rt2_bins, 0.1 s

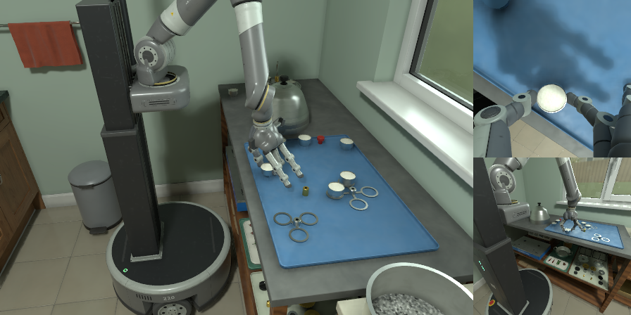R 415 -266 821, 14 10 -99, 56 -83 0, 47, tips 0 -37 176, 30 120 161, 0 33 178, -30 121 160. Base. Camera 178 -1257 1508, 11 84 -54, 99 -14 -2

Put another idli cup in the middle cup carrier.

0 128 128 128 128 128 128 202 128 128 128 128 125 130 128 127 128 128 125 130 128 128 128
